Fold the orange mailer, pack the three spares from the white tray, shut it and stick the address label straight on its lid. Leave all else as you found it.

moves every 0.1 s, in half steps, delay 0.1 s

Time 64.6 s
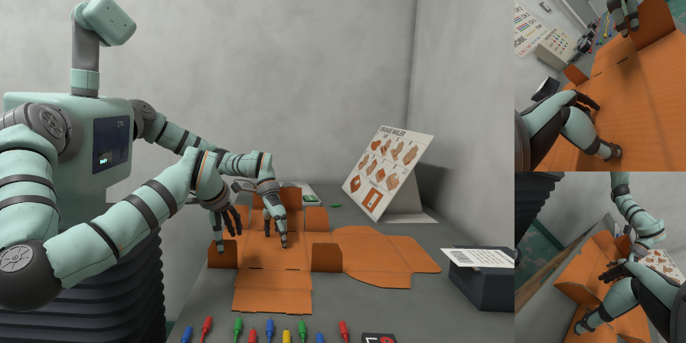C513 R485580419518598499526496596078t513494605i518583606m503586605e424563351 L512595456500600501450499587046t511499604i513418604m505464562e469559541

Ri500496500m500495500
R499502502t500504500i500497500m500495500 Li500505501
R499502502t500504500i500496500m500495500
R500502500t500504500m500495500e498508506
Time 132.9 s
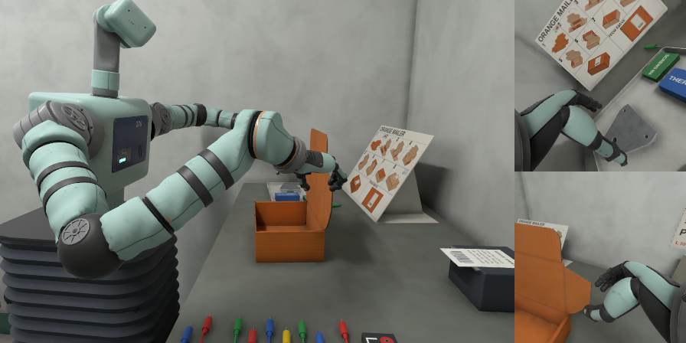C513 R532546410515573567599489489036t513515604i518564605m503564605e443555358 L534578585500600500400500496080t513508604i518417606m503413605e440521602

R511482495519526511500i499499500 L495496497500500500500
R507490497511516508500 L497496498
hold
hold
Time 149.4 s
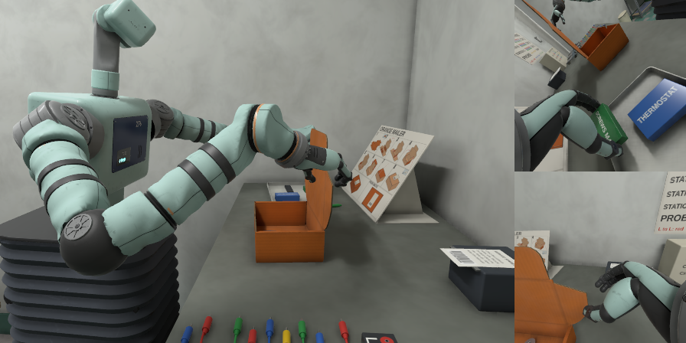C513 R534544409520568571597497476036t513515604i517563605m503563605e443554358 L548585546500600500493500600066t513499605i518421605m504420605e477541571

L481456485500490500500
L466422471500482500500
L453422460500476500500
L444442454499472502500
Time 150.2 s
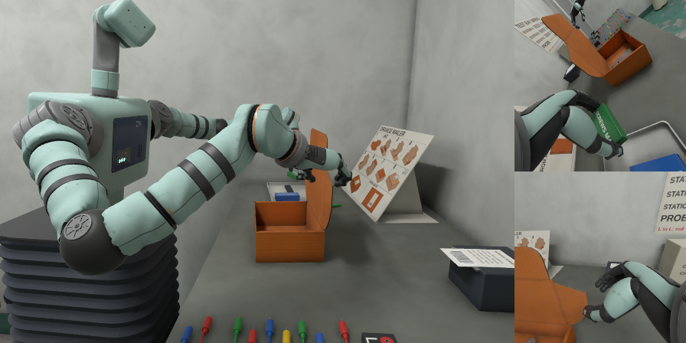C513 R534544409520568571597497476036t513515604i517563605m503563605e444554358 L531568529500600500458500591066t513499605i518421605m504420605e461534590

L445492432499464502500
L454494429500464500500
L468494424498462499500
L477494421497462500500
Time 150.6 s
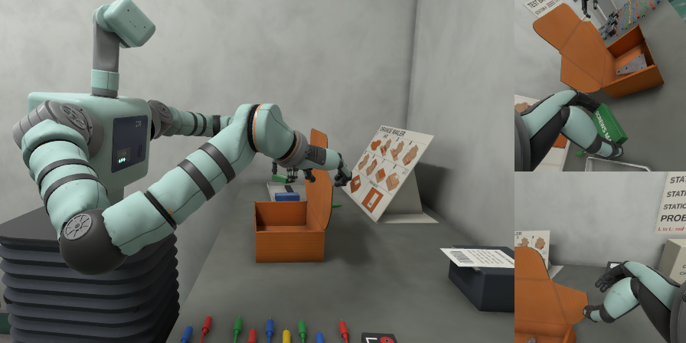C513 R533544409520568571597497476036t513515604i517563605m503563605e444554358 L520567514500600501434499575066t513499605i518421605m504420605e462532589

L487494418497462500500
L496492414498462499500
L500492412500462500500
L503492412499462502500
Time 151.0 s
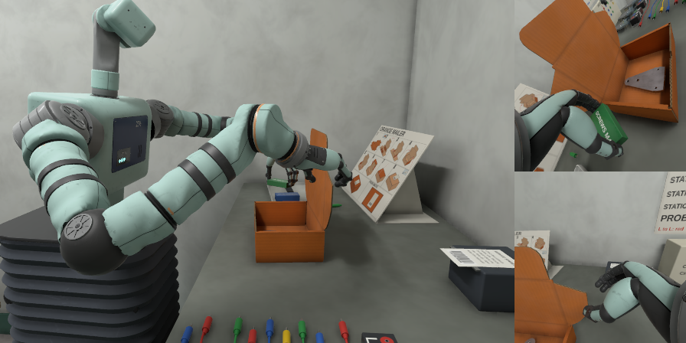C513 R534544409520568571597497476036t513515604i517563605m503563605e444554358 L518567498501600500417500556066t513499605i518421605m504420605e472533580

L503494412497462500500
L503500419498466499500e549506405
L501522442500474500500e529520427
L499548467500484500500
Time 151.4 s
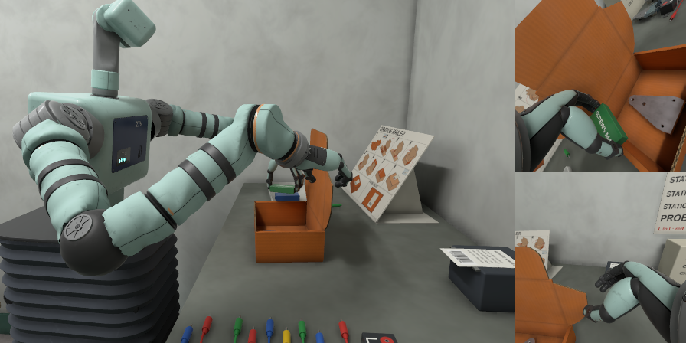C513 R534544409520568571597497476036t513515604i517563605m503563605e443554358 L519567477500600500404500529066t513499605i518421605m504420605e486535556

L498570489
L498582499
L498576503498500499500
L496562502
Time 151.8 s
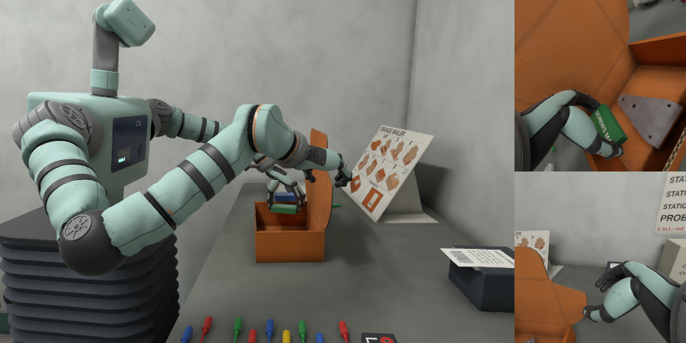C513 R534544409520568571597497476036t513515604i517563605m503563605e443554358 L519584474500600500403500525066t513499605i518421605m504420605e484546554

L497546500
L497532500
L497516500
hold
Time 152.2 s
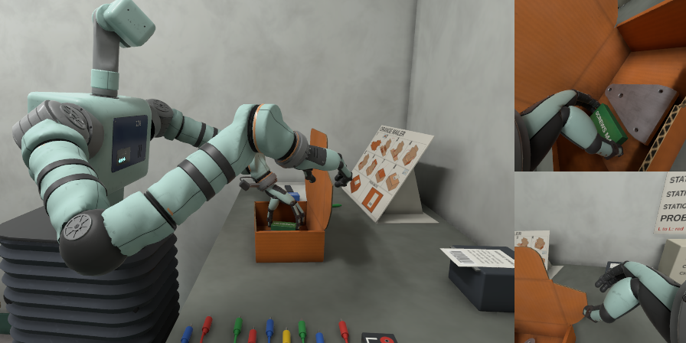C513 R534544409520568571597497476036t513515604i517563605m503563605e443554358 L519593474500600500403500524066t513499605i518421605m504420605e482550554

L498496503
Lt501492501i499505501m500502500
Lt500497500i500502500m500501500
Lt500501500i500499500m500499500
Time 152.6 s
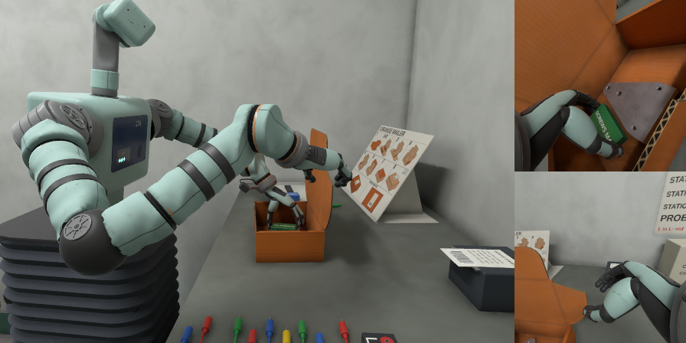C513 R534544409520568571597497476036t513515604i517563605m503563605e443554358 L519594474500600500403500524066t513499605i518421605m504420605e482550554

Lt500501500i500499500m500499500
Lt500502500i500498500m500498500
Lt500502500i500498500m500497500
hold
Lt500502500m500499500
Lt500503500i500498500m500499500
Lt500503500i500497500m500498500
Li500498500
Lt500501500
L497494500
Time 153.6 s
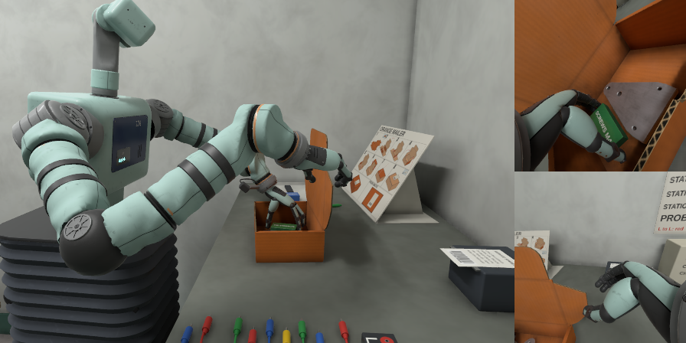C513 R534544409520568571597497476036t513515604i517563605m503563605e443554358 L519593474500600500403500524078t513506604i518415605m504415605e482550554

L497476500
L499452502
L499436502
L499424502
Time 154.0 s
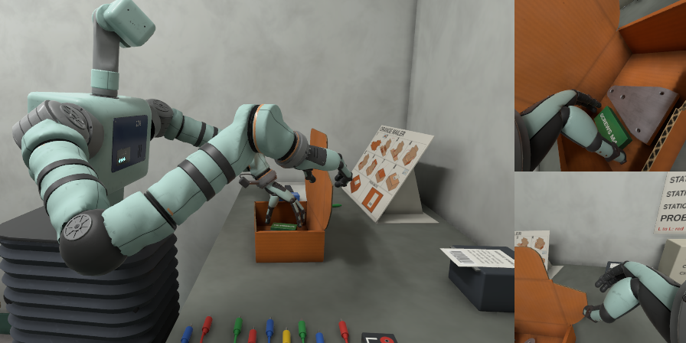C513 R534544409520568571597497476036t513515604i517563605m503563605e443554358 L519589474500600500403500524079t513506604i518415605m504415605e483548554

L498410510
L497408525500502500500t500499500i500501500
L499440558499516502500t500495501i500504501m500502500
L499478589497530505500t500497500i500503500
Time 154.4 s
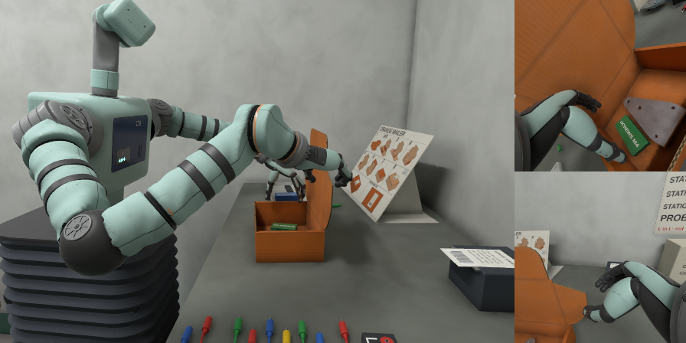C513 R534544409520568571597497476036t513515604i517563605m503563605e443554358 L519569478500600500404500527077t513505604i518416605m504415605e484536561

L498496604495536507500t500497500i500502500m500501500
L498498604497538505500t500494501i500504501m500502500
L500498598497536505500t500501500i499500500m499500500
L502498592497536505500t500497500i500502500m500502500
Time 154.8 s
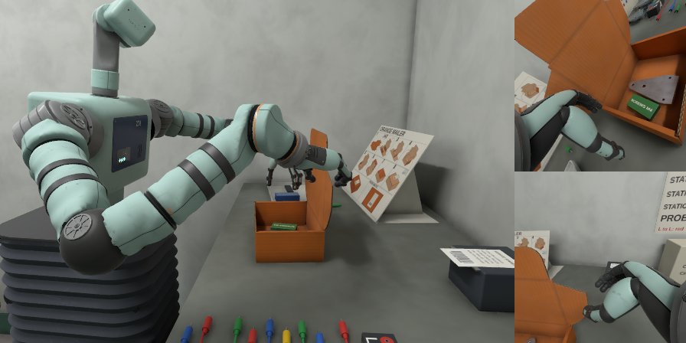C513 R534544409520568571597497476036t513515604i517563605m503563605e443554358 L519568498496600497413498549071t513501605i518419606m504417605e473535578

L503498583497538505500t500501499i500499499m500502500
L504498574497538505500t500501500i500499500m500501500
L507498566497536505500t500496500i500503500m500503500
L509498560497538505500t500497500i500505500m500505500
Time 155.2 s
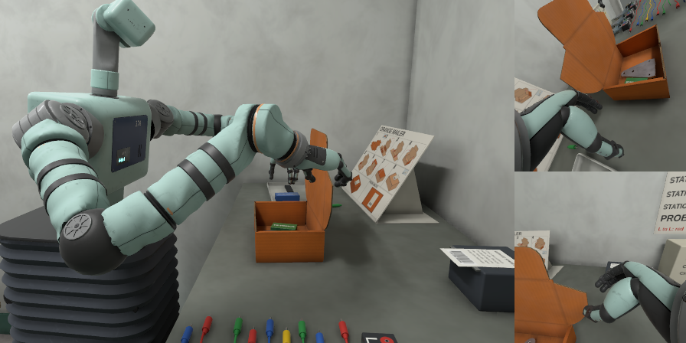C513 R534544409520568571597497476036t513515604i517563605m503563605e443554358 L520568516491600496430497571069t513500605i518420605m503419605e460531590

L509498553497538505500i500504500m500505500
L510498546497538505500i500499500m500501500
L511498544497538505500t500495500i500503500m500502500
L511500547497536505500t500497500m500503500
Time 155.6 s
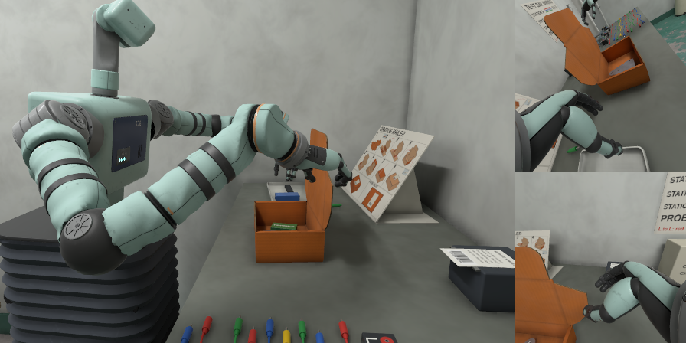C513 R534544409520568571597497476036t513515604i517563605m503563605e443554358 L523568530486599495456498590062t513497605i518423606m503423605e460532591

L513512551497536505500i500502500m500502500
L515528559498534503500m500502500
L518544569499534504500t500498500i500501500
L518552569499530504500t500494500i500505500m500502500
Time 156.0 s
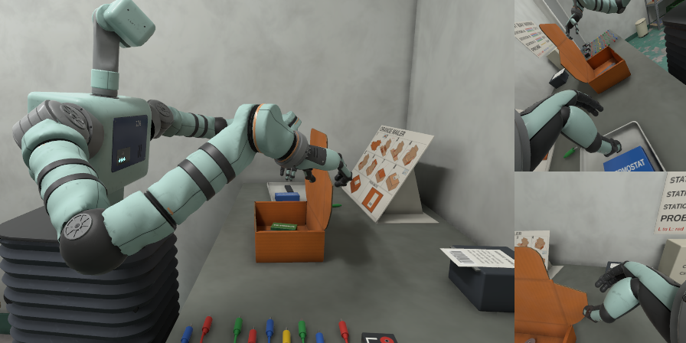C513 R534544409520568571597497476036t513515604i517563605m503563605e443554358 L526572540482598496479500598057t513494605i518426606m503425605e463535588

L509534543500518503500t500501500i500499500m500501500
L501510513i500499500
hold
L497496498501500498500
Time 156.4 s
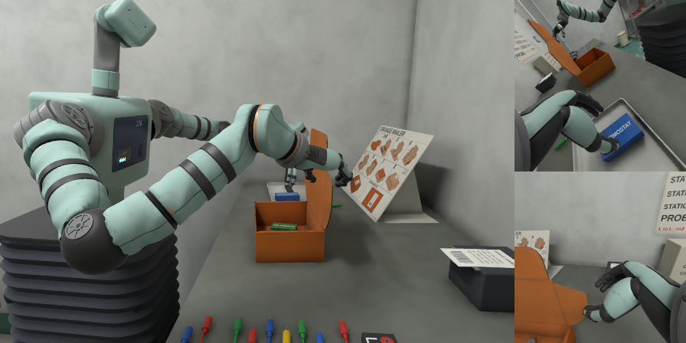C513 R534544409520568571597497476036t513515604i517563605m503563605e443554358 L529579550479598498493501600055t513494605i518426606m503426605e467537583

hold
hold
hold
hold
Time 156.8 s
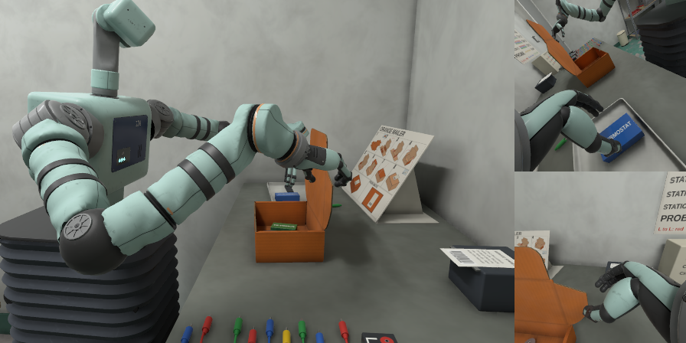C513 R534544409520568571597497476036t513515604i517563605m503563605e443554358 L529579550479598498494501600056t513495605i518426606m503426605e467537583

L496530499
L496562499
L498562499
L498546499
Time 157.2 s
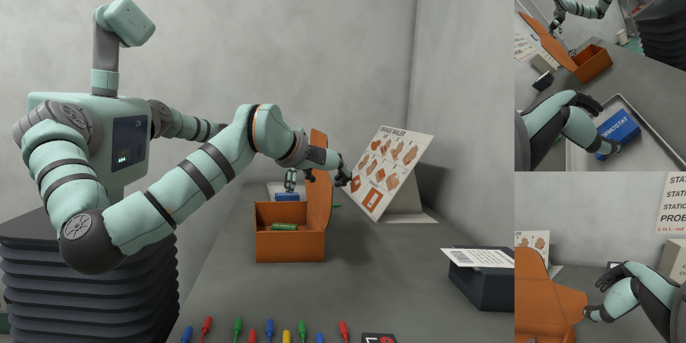C513 R533544409520568571597497476036t513515604i517563605m503563605e443554358 L529586550479598498493501600056t513495605i518426606m503426605e467541582

L497522500
hold
hold
Lt500499500i500502500m500502500
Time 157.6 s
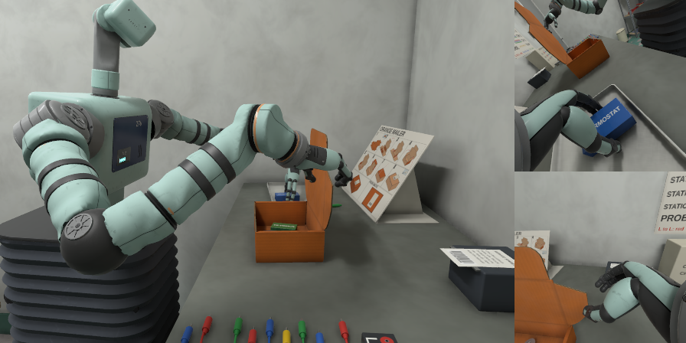C513 R534544409520568571597497476036t513515604i517563605m503563605e443554358 L529593550479598498493501600056t513495605i518426606m503426605e467544581

Lt500498500i500501500m500501500
Lt500494500i500503500m500502500
Lt500501500i500499500m500501500
Lt500497500i500502500m500502500
Lt500501500i500501500m500501500
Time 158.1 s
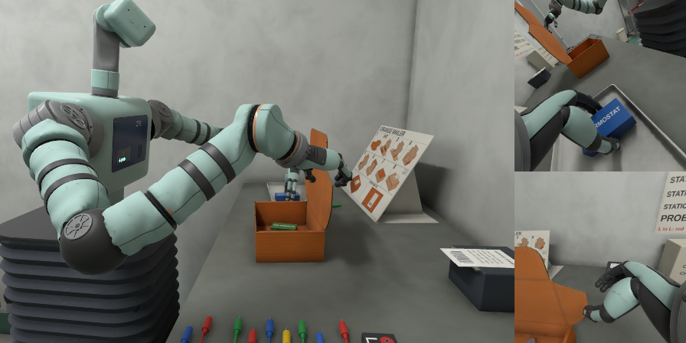C513 R534544409520568571597497476036t513515604i517563605m503563605e443554358 L529593550479598498493500600049t513491605i518429606m503429605e467544581

Lt500497500i500502500m500501500
Lt500500499m500502500
Lt500499500m500501500
Lt500495500i500504500m500503500
Lt500497500m500503500
Lt500497500i500502500m500502500
Lt500493499i500504499m500503499
Lt500489498i500506499m500504499
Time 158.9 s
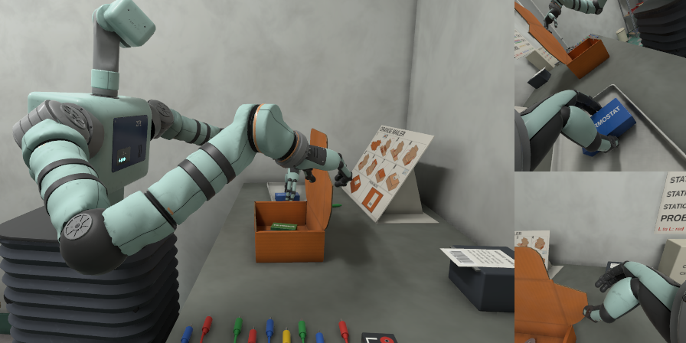C513 R534544409520568571597497476036t513515604i517563605m503563605e443554358 L529593550479598498493500600043t513488605i518433605m504432605e467544581

hold
Lt501489498i500507499m500505499
Lt501490499
hold
hold
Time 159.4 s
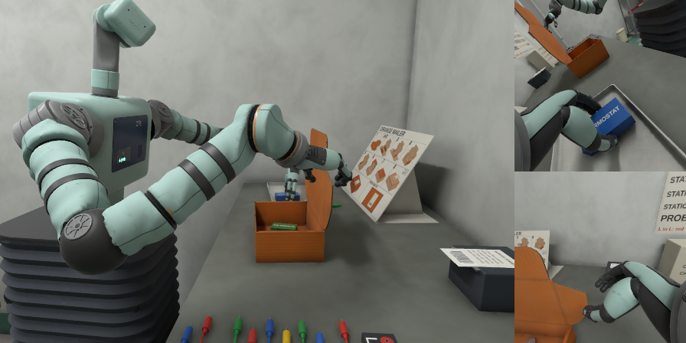C513 R534544409520568571597497476036t513515604i517563605m503563605e443554358 L529593550479598498493500600040t513486604i518434605m504433605e467544581

L498486499
L498472499
L497458498
L496452499
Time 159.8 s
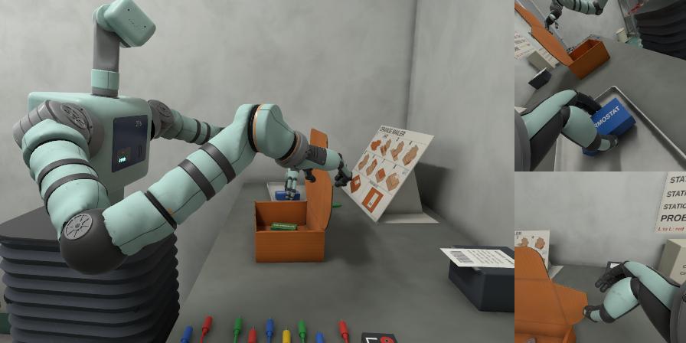C513 R534544409520568571597497476036t513515604i517563605m503563605e443554358 L529589550479598498493500600040t513487604i518434605m504433605e467542582

L497466500
hold
hold
hold
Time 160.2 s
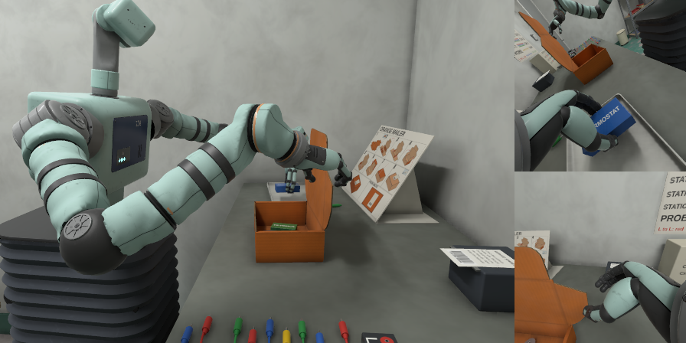C513 R534544409520568571597497476036t513515604i517563605m503563605e443554358 L529584550479598498493500600040t513487604i518434605m504433605e467540583

L491456481500498500500
L483418461500494500500
L477420442500490500500
L473440430500488500500
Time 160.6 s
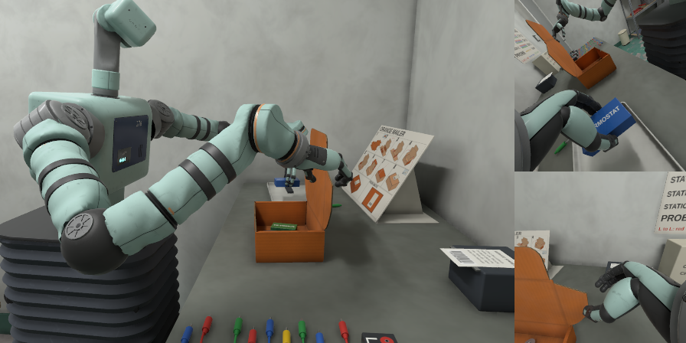C513 R534544409520568571597497476036t513515604i517563605m503563605e443554358 L527576546479598498491500600040t513487604i518434605m503433605e466536585

L470464418499486502500
L468482407499486502500
L471490399497486500500
L476492395498486499500
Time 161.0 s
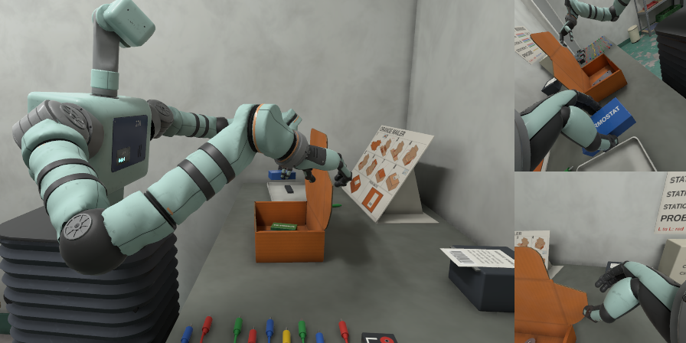C513 R534544409520568571597497476036t513515604i517563605m503563605e443554358 L521568529479598497481499598040t513487604i518434605m503434605e465534587

L483494395498488499500
L491494394497488500500
L499494394497490500500
L504494393498492499500
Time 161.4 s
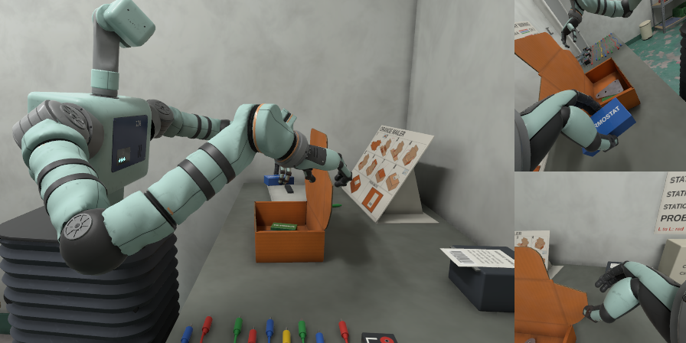C513 R534544409520568571597497476036t513515604i517563605m503563605e443554358 L518567503480598494471500596040t513487604i518434605m503434605e473537578

L505494391498492499500
L505492391498492499500
L507492393498492499500
L507494393498490499500
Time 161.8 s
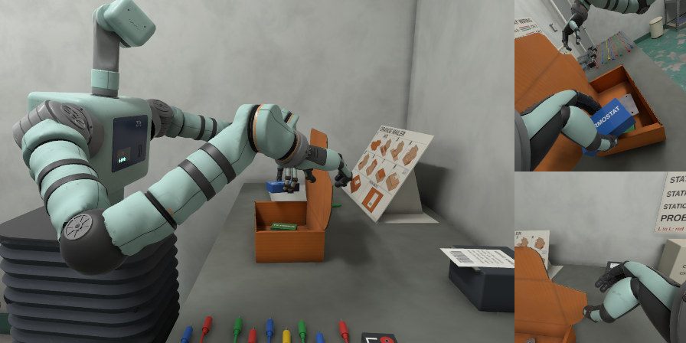C513 R534544409520568571597497476036t513515604i517563605m503563605e443554358 L520566479480598493466500594040t513487604i518434605m503434605e483538562

L506494394500490497500
L506494394500492497500
L505496396500492500500
L504504403498492499500
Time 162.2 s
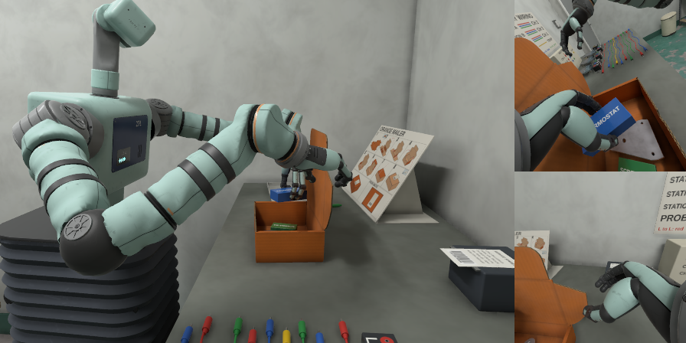C513 R534544409520568571597497476036t513515604i517563605m503563605e443554358 L521566456480598492460500592040t513487604i518434605m503434605e490537543

L502526431
L499552463500496497500
L499572487
L498580499
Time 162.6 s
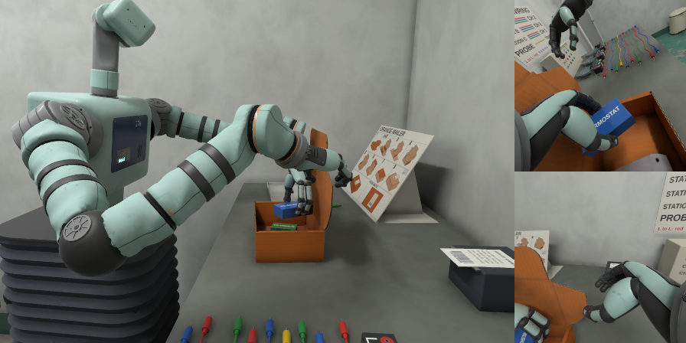C513 R534544409520568571597497476036t513515604i517563605m503563605e443554358 L522572443481598491457500590040t513487604i518434605m503434605e490540535

L497572500
L499562502
L497546500
L499530502
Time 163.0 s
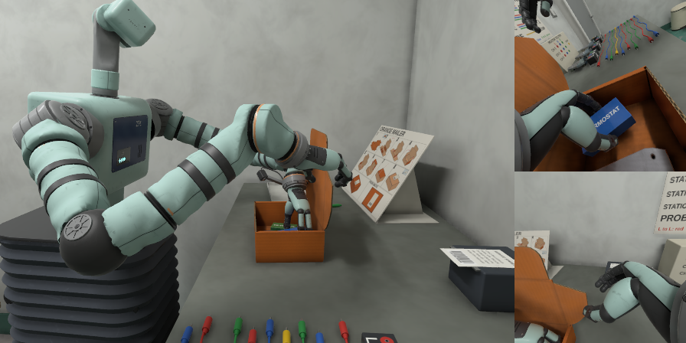C513 R534544409520568571597497476036t513515604i517563605m503563605e443554358 L522589443481598491456500590040t513487604i518434605m503434605e487549533

L496514502
hold
hold
L499496502t500492499i500504500m500503500
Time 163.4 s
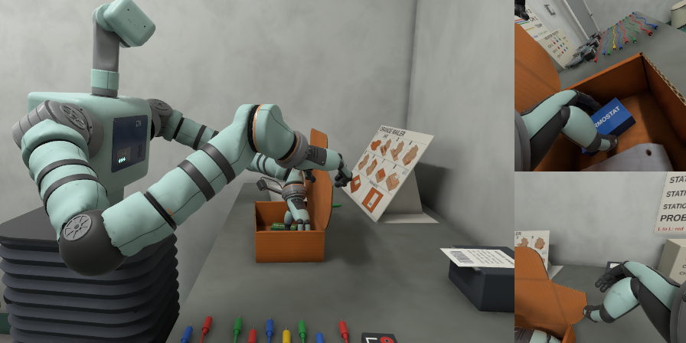C513 R534544409520568571597497476036t513515604i517563605m503563605e443554358 L522593443481598491456500590040t513487604i518434605m503434605e486551533

Lt500497500i500502500m500501500
Lt500501500i500499500m500499500
Lt500501500i500499500m500499500
Lt500502500i500498500m500498500
Lt500502500i500498500m500497500
Lt500503500i500497500
Lt500503500i500498500m500499500
Lt500503500i500498500m500499500
Lt500504500i500497500m500497500
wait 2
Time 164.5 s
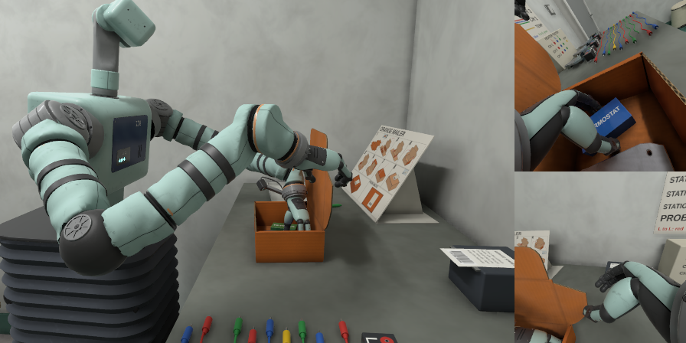C513 R534544409520568571597497476036t513515604i517563605m503563605e443554358 L522593443482598491456500590053t513493605i518428605m503428605e486551533

L499494502
L499476502
L498452503
L496436502
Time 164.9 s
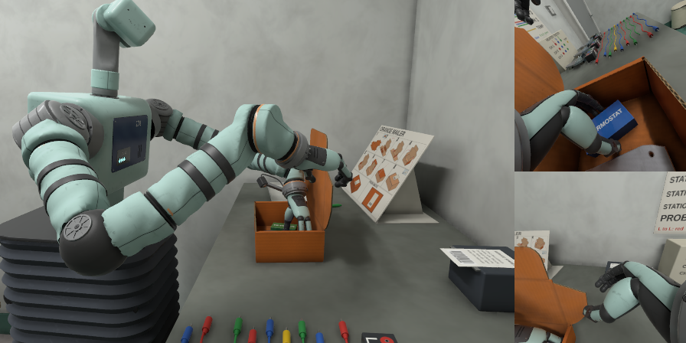C513 R534544409520568571597497476036t513515604i517563605m503563605e443554358 L522590443482598491456500590055t513495605i518427605m503427605e486550533

L496426502
L497420500
L498418503498500499500t500502500i500498500m500497500
L494430508494490491500
